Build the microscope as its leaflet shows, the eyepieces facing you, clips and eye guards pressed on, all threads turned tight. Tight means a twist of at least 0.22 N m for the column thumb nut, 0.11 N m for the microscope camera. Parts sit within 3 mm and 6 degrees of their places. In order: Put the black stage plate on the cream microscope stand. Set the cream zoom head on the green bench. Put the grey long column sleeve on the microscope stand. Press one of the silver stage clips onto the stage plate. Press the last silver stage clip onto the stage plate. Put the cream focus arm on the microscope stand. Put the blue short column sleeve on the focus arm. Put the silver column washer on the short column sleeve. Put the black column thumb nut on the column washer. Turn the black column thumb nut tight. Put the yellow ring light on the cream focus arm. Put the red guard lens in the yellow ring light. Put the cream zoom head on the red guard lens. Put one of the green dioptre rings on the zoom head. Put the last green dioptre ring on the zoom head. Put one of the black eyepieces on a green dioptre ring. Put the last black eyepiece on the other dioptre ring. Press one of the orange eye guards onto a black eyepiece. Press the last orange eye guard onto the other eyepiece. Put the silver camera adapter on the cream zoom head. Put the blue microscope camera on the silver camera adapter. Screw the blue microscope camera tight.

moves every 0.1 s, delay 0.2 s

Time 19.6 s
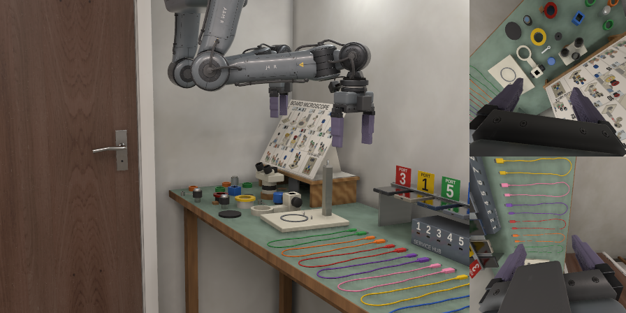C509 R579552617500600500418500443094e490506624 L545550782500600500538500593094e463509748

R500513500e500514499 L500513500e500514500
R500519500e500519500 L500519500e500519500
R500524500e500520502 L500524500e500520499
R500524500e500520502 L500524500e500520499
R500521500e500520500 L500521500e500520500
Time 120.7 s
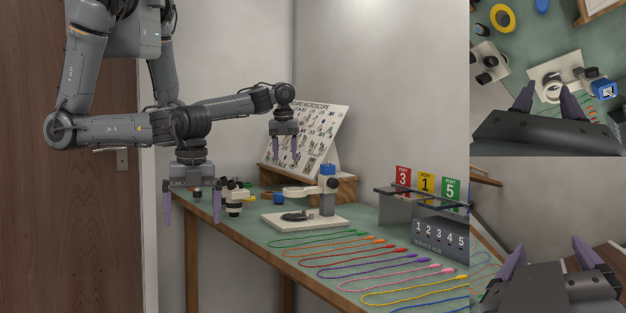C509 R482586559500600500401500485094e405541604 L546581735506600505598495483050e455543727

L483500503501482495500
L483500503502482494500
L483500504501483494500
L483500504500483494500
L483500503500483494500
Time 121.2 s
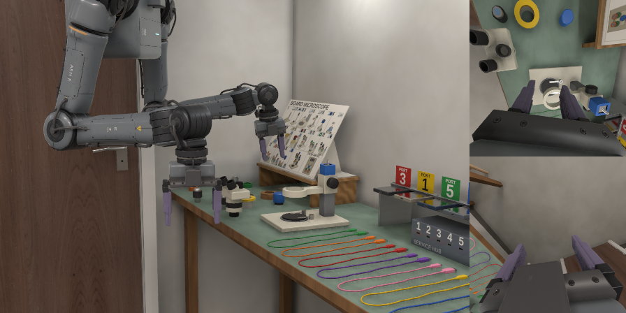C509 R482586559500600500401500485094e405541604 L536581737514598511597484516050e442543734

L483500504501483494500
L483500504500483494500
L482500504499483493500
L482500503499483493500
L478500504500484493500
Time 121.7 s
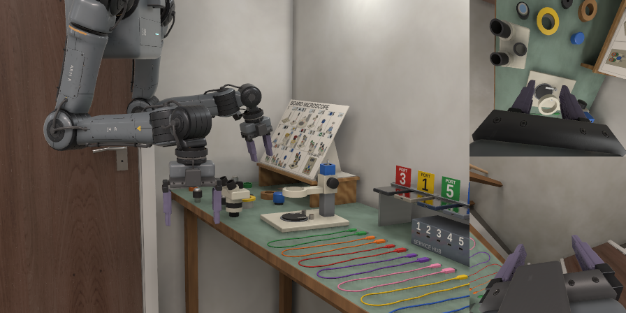C509 R482586559500600500401500485094e405541604 L527581739521596517584473547050e429540743

L473500506500487494500
L476500505499492496500
L488501501
L498500499500499500500
hold
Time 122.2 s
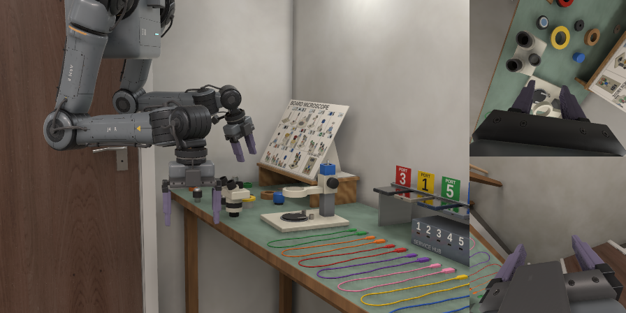C509 R482587559500600500401500485094e405541604 L515581741527594521568466565050e416533753

hold
hold
B502503499
B508510497
B516521495
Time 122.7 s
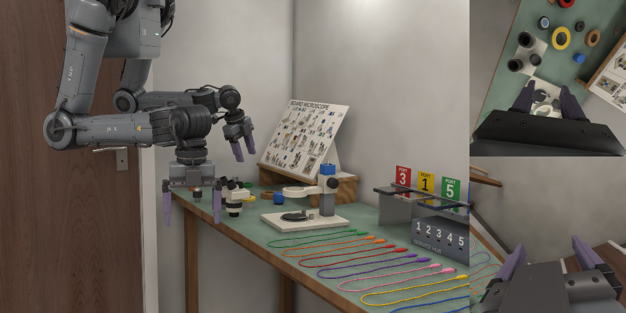C509 R482586559500600500401500485094e405541604 L515581741527594522567466565050e416532755

B523531492
B529539490
B534545488
B536548487
B536548487
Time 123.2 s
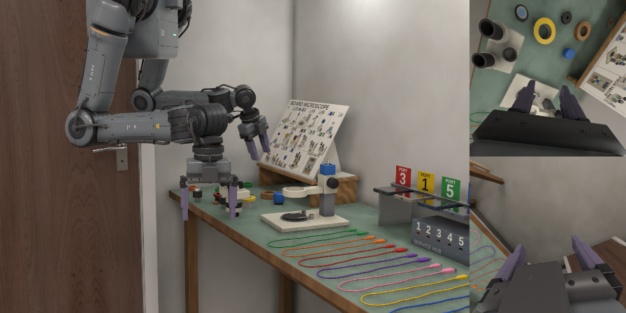C509 R492586571500600500401500487094e415541616 L530581753527594521569466563050e429532767

B534546488
B530541490
B525533491
B518524493
B510514496
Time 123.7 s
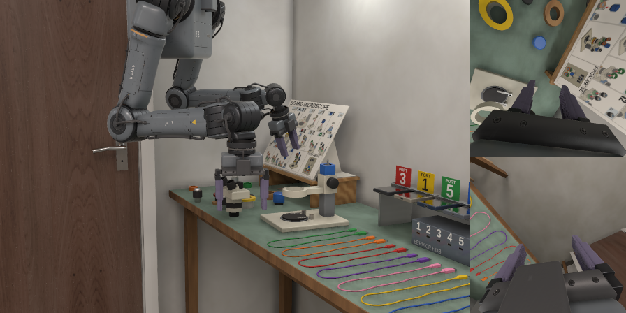C509 R511586591500600500400500492094e435541640 L557580771528594520572466560050e456532789

hold
hold
hold
hold
hold
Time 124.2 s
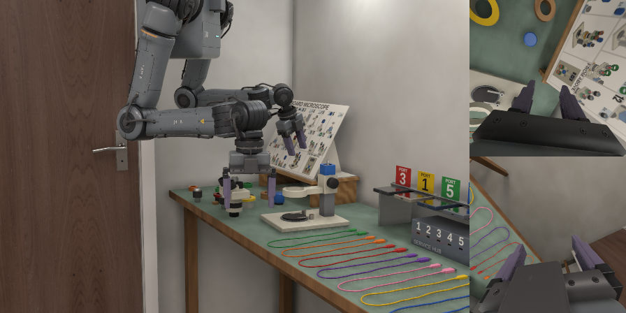C509 R514586594500600500400500493094e441541646 L561581773528594519573466560050e464532795

hold
hold
L489495509502504499507
L479492518505508498500
L476500520508512498500
L481508518510514497500
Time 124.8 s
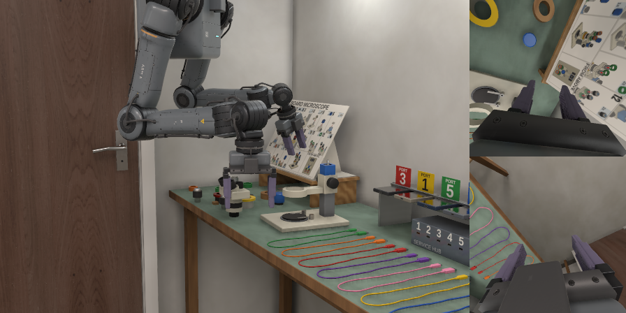C509 R514586594500600500400500493094e441541646 L560580775529594520574465557050e461531795

L484511515510514497500
L484512514510514498500
L485513514511514498500
L485514515512514498500
L486514517512514499500e510484519
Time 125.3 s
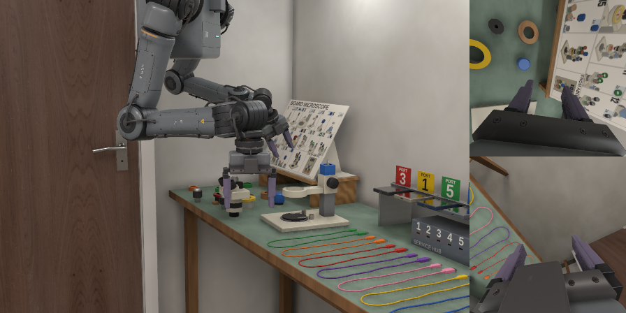C509 R514586594500600500400500493094e441541646 L549583785539588527583453530057e453515812

L486514517512513499500e502490509
L487513517512512499500
L489513518513512499500
L490513518513513500500
L491513518513512500500
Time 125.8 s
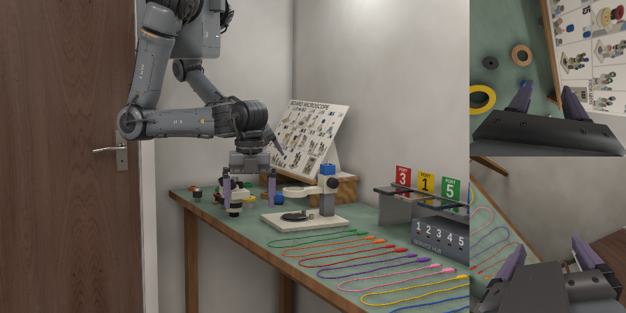C509 R514586594500600500400500493094e441541646 L541591794550579535585448497057e459506824

L493514520514511500500
L494514520514511500500
L494513520514511500500
L495513521514511500500
L497513521514510501500
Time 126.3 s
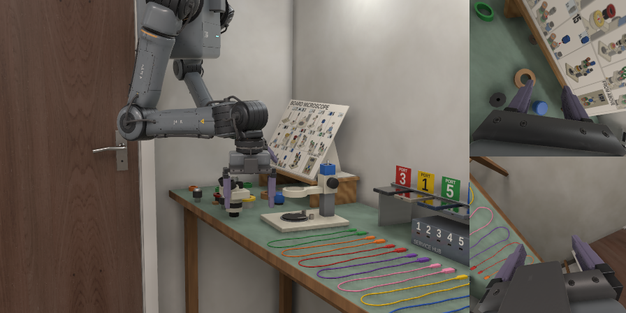C509 R514586594500600500400500493094e441541646 L537598804559569541580453464057e459506824

L498513521515509501500
L499513521515509501500
L499513521515509501500
L501512522516509501500
L501512522516508502500
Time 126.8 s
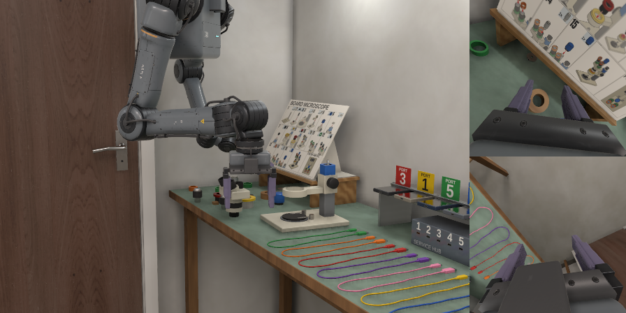C509 R514586594500600500400500493094e441541646 L535606816567557547571468437057e460509822

L501512523516507502500
L501513524515507502500
L501516527513506501500
L502517528510504501500
L505515522505502501500
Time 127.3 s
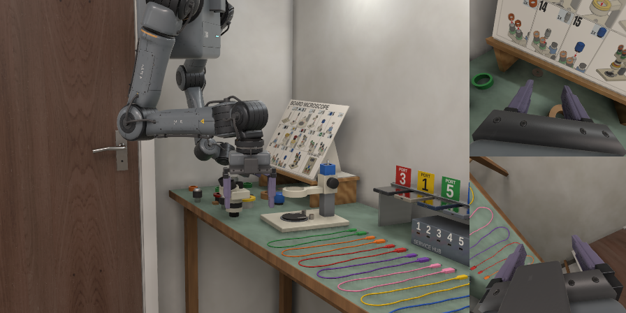C509 R514586594500600500400500493094e441541646 L536613829574544551560491421057e463516817

L508510515
L506505507
hold
hold
hold
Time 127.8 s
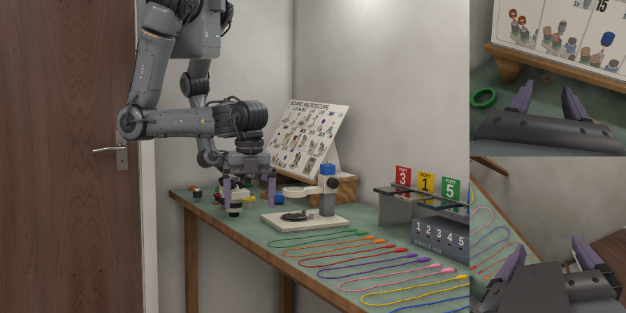C509 R514586594500600500400500493094e441541646 L539619839576540552557500418057e467521813

L511507508501500500500
L523514515
L530516518
L530516520
L524514517
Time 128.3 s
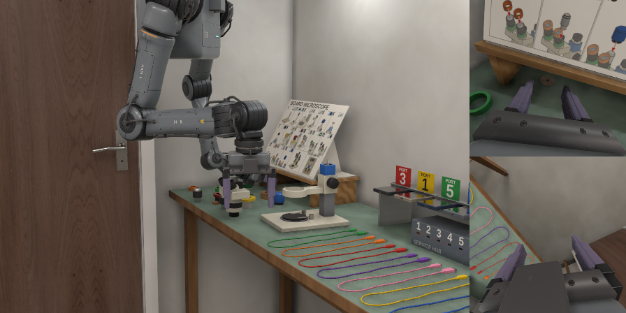C509 R514586594500600500400500493094e441541646 L544622842576539552557500418057e470524811

L517510512
L508505506
hold
L500500501
hold
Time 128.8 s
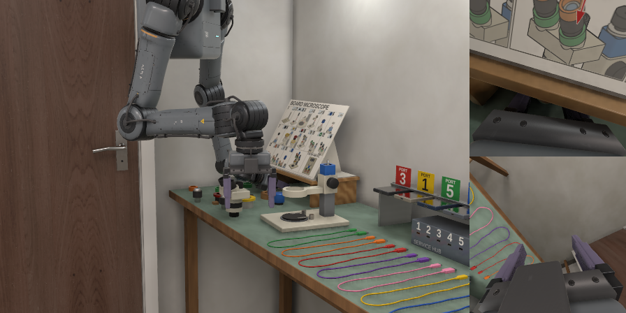C509 R514586594500600500400500493094e441541646 L555629850576539552557500418057e481531804

hold
L500500500500500500460
L500500500500500500460
L500500500500500500460
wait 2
L500500500500500500460
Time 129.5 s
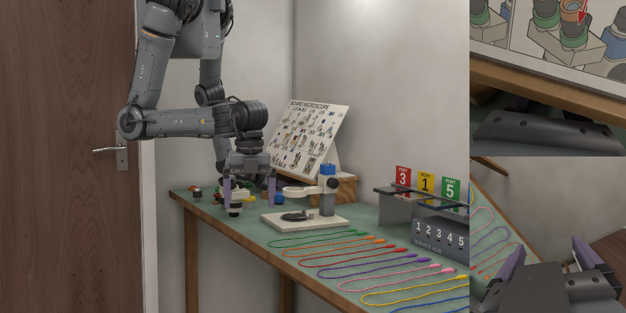C509 R514586594500600500400500493094e441541646 L555629850576539552557500418057e481531804

L500500500500500500464
hold
L498500499
L491498493
L482496487
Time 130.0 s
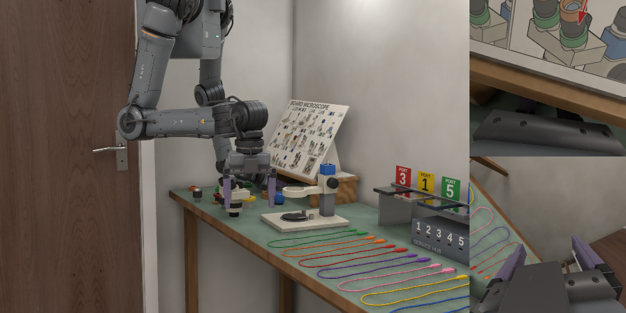C509 R514586594500600500400500493094e441541646 L555629850576539552557500418036e481531804

L472497481
L467498477500500500500
L466494476
L466488478
L464483486
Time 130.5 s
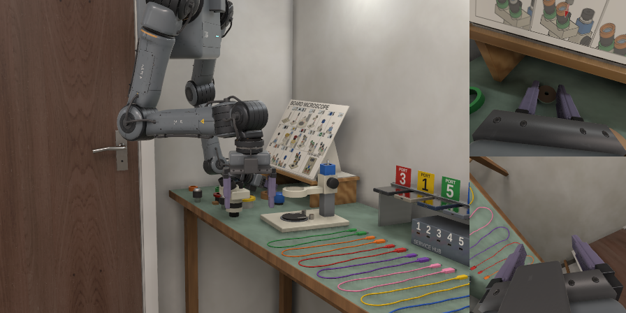C509 R514586594500600500400500493094e441541646 L542627841575540552557500418036e472528806

L464482494
L470493498
L478506498
L488514498
L497514500
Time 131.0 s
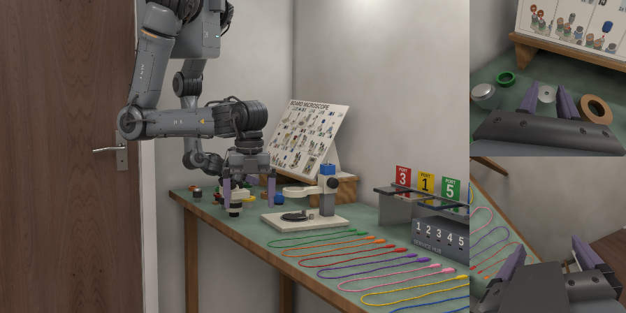C509 R514587595500600500400500493094e441541646 L523621836575540552557500418036e460522809

L501508501
L501503500
hold
hold
L500500500
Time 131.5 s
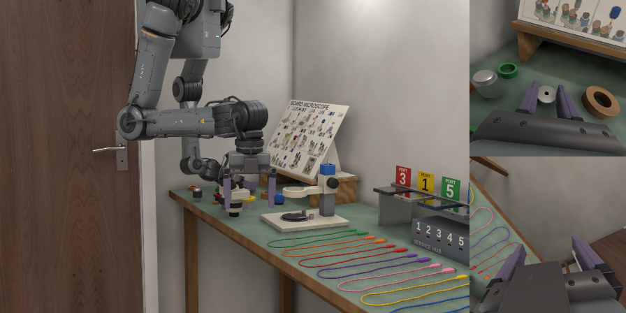C509 R514586594500600500400500493094e441541646 L522626835575540552557500418036e460526804

L498501500
L497503499
L499505499
L500505499
L500504500
L500504500
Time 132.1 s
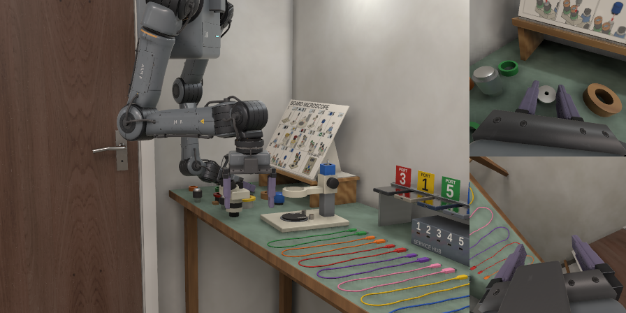C509 R514586594500600500400500493094e441541646 L521628835575540552557500418036e461527802

hold
hold
L500501500500500500514
hold
hold
hold
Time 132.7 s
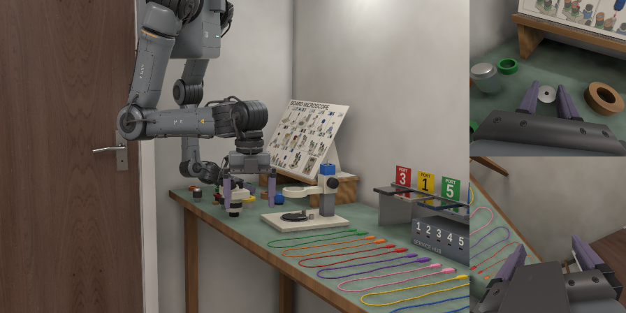C509 R514586594500600500400500493094e441541646 L521629835576540552557500418036e461528800

hold
hold
hold
hold
L499499499
L492495494
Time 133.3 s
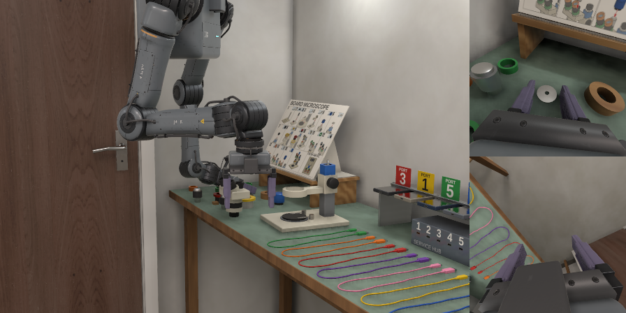C509 R514586594500600500400500493094e441541646 L521629835575540552557500418050e461528800

L483491489
L479490487
L482491488
L491494492
L497498497
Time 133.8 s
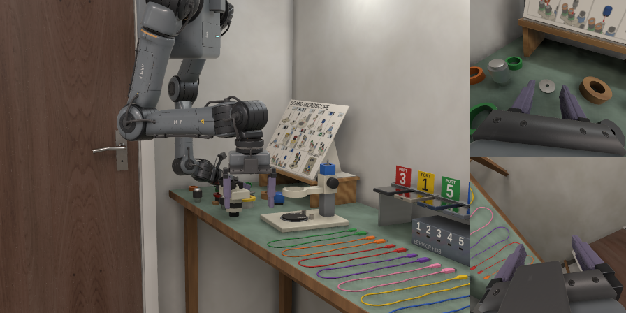C509 R514586594500600500400500493094e441541646 L514625830575540552557500418050e457526802

hold
hold
L503500502499501507507
L505500504497502514500
L505500505496504517500
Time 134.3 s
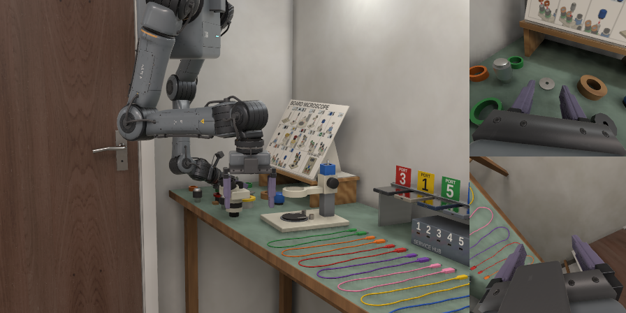C509 R514586594500600500400500493094e441541646 L512624829575541552557501418050e455525802

L503501502496505517500
L501502499496505517500e517472534
L501502500495505517500
L502502501495506516500
L501502501495506516500
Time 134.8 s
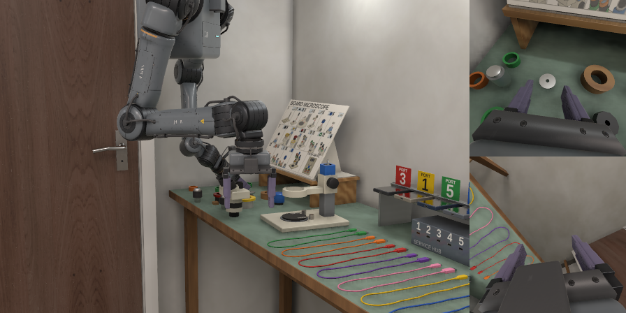C509 R514586594500600500400500493094e441541646 L514625830561566543548512413057e460510821

L500502500494506516500
L501501500494506516500
L501500500494507516500
L501500500494507515500
L501501500493507515500
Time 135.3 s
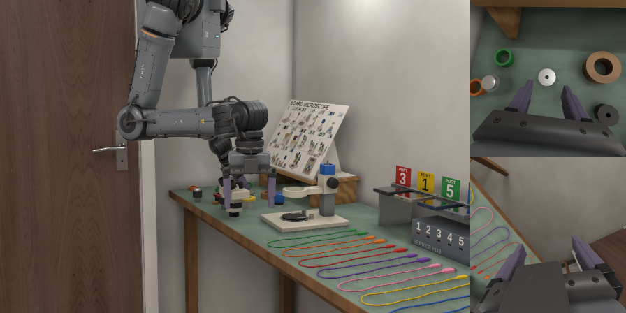C509 R514586594500600500400500493094e441541646 L514626830542586529533516407057e473496834

L500501500493508515500
L500500499492508515500
L500500499492508515500
L500499500492508515500
L500499500492508514500
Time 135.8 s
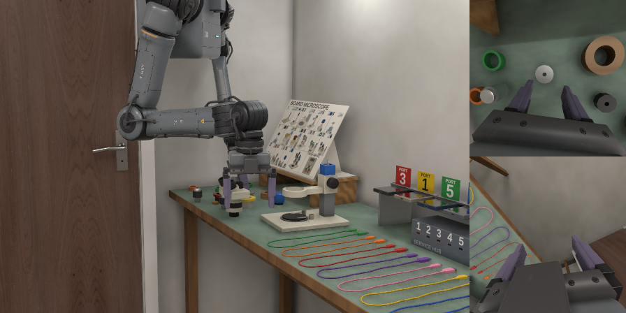C509 R514586594500600500400500493094e441541646 L515626830519597513515510402057e487485840

L502498502493510511500
L504497503495513507500
L505497504498516504500
L506498504500517501500
L507498505500517500500
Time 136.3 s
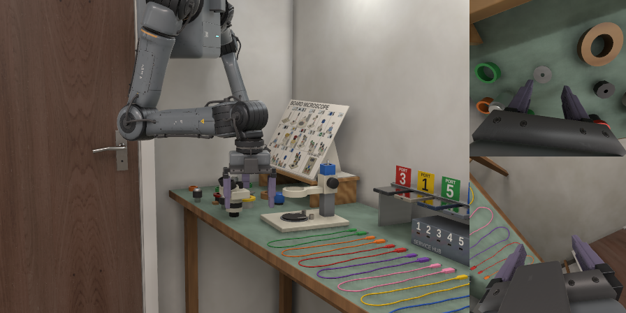C509 R514586594500600500400500493094e441541646 L516624831501600500493500400057e495482841

L509498506500517500500
L508503506500512500500
L505509503500505500500
L501507501500502500500
L501502500
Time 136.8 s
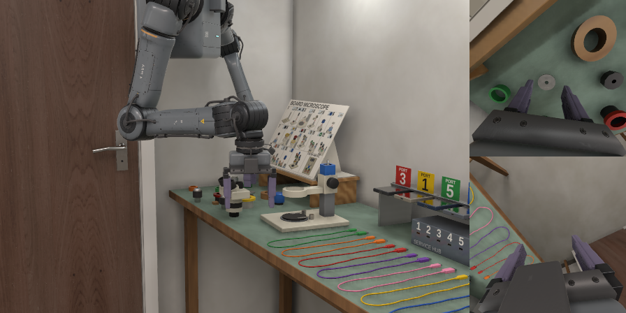C509 R514586595500600500400500493094e441541646 L520625834500600500466500406057e497483840

hold
hold
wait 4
L499500500
hold
hold
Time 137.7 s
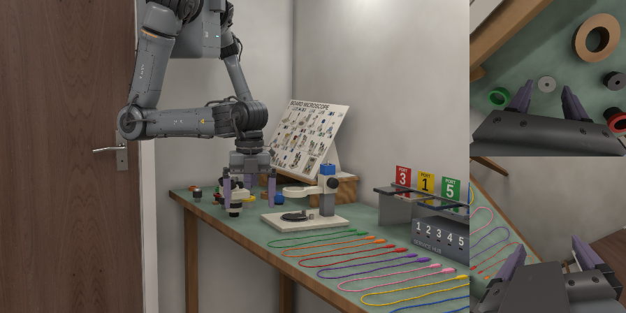C509 R514586594500600500400500493094e441541646 L520626834500600500465500406057e496485840

hold
L500507500
L500513500
L500514499
L501510500
L500506501
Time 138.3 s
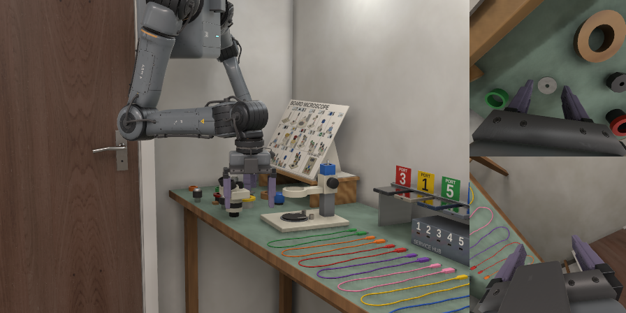C509 R514586594500600500400500493094e441541646 L520629834500600500465500406057e495488839

L500502501
hold
hold
L500500500500500500460
L500500500500500500460
L500500500500500500460
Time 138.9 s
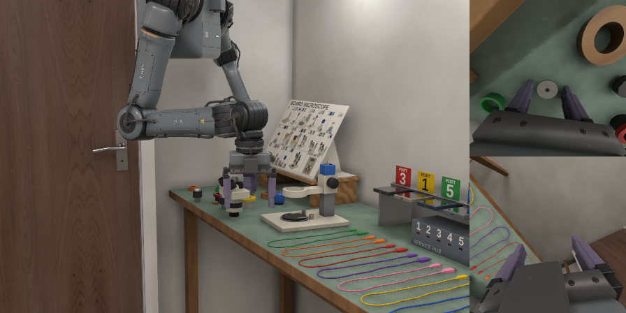C509 R514586594500600500400500493094e441541646 L520632835500600500465500406057e494491838

hold
hold
L500500500500500500460
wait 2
L500493499
L501482498
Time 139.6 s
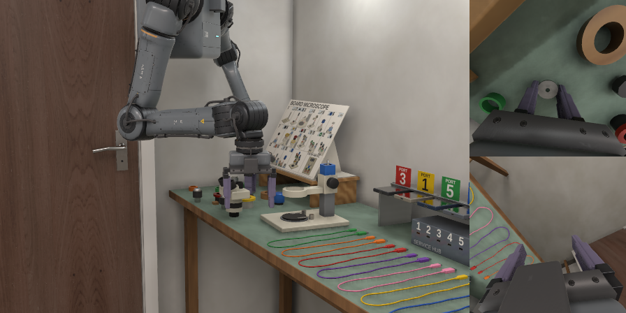C509 R514586594500600500400500493094e441541646 L520632835500600500465500406038e494491838

L506473492500501500500
L513469480500502500500
L518470469500505500500
L521473463500508500500
L523475460500510500500
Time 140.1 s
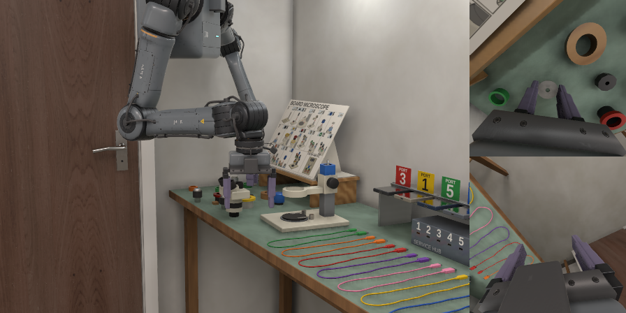C509 R514586595500600500400500493094e441541646 L523621830500600500464500407038e499481841

L524476459500511501500
L525478459500511501500
L525479459499511500500
L525479458499511500500
L524479458500511500500
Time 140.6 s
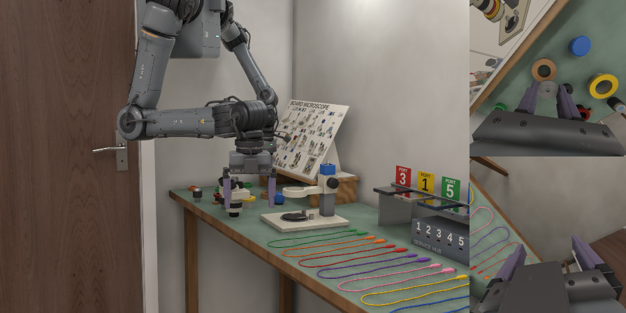C509 R514586594500600500400500493094e441541646 L535607808500600501447500415038e504477841

L525480458500511500500
L525480459500511500500
L525480459500511500500
L524479458500511501500
L524479458500511501500e534525475
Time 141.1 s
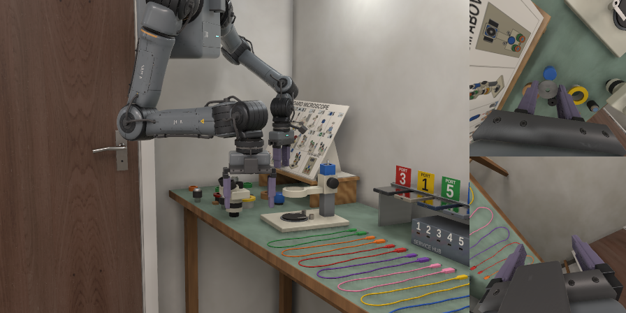C509 R514586594500600500400500493094e441541646 L549596785501600500430500428038e507491836

L525480458501512500500e543513475
L524480461500511500500e546502476
L522482463500509500500e547491478
L521483465500509500500e547483478
L523482463500510500500e548479474
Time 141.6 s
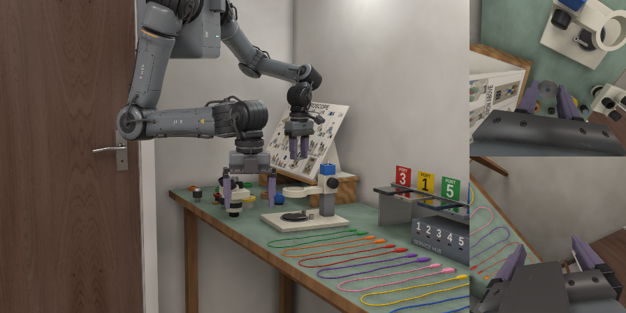C509 R514586594500600500400500493094e441541646 L562584762500600500416500445038e526502823

L525481461500510500500e547478469
L525483459500509500500e542481465
L524486459500508500500e537482464
L520495465500505500500e529485467
L516504474e521488474
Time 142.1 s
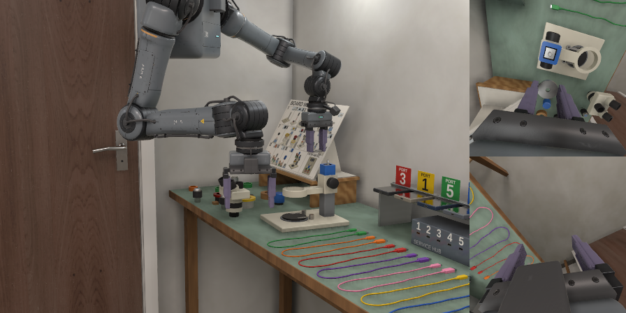C509 R514586594500600500400500493094e441540646 L575575741500600500408500461038e551492807

L508511486499501500500e512491484
L503514495e505495494
L500509500e502497498
L500503500
hold
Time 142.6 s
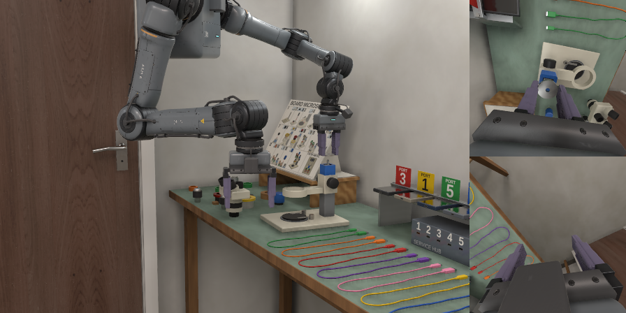C509 R514586594500600500400500493094e441540646 L582578729500600500406500466038e561486794

hold
hold
L499502501
L499504502e501498499
L499505501e503495497
L500504500e503495497
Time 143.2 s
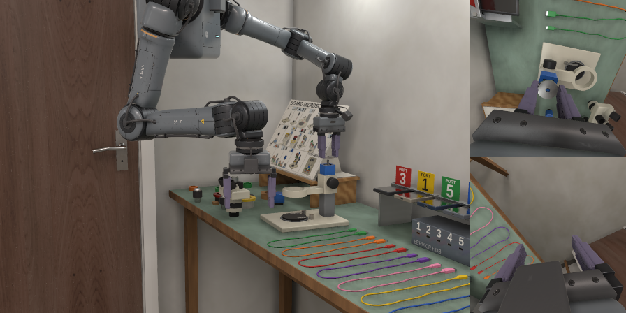C509 R514586594500600500400500493094e441541646 L582579729500600500406500466038e561486795

L500503500
L500503500
L500504501
L500505500
L500505500
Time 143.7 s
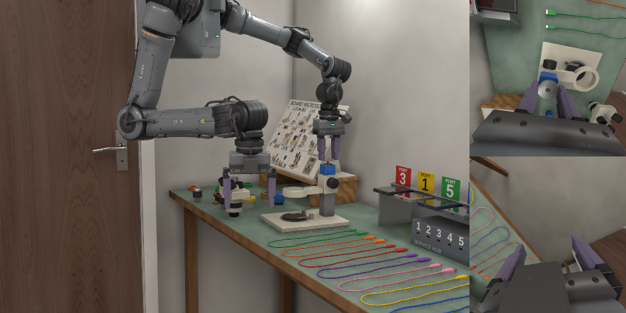C509 R514586594500600500400500493094e441541646 L582581729500600500406500466038e562484794

L500505500
L500505500
L500505500
L500503500
hold
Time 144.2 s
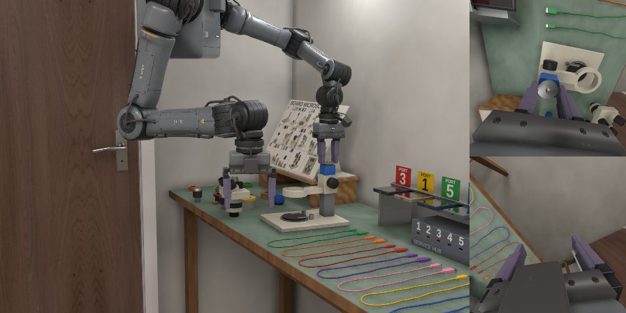C509 R514586594500600500400500493094e441541646 L582584730500600500406500466038e562485794

hold
L500501500501500500512
hold
hold
hold
hold
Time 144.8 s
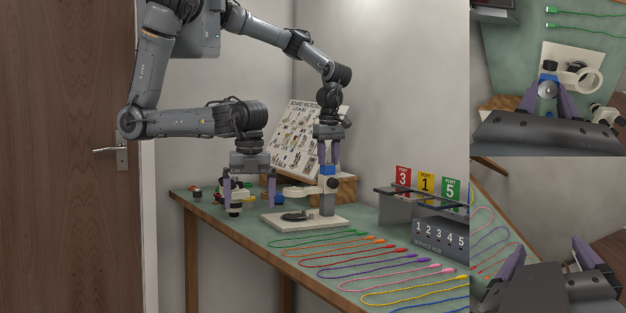C509 R514586594500600500400500493094e441541646 L582584730500600501406500466038e562486793

hold
L500494501
L498483503
L496482509500495500500
L493491518500488500500
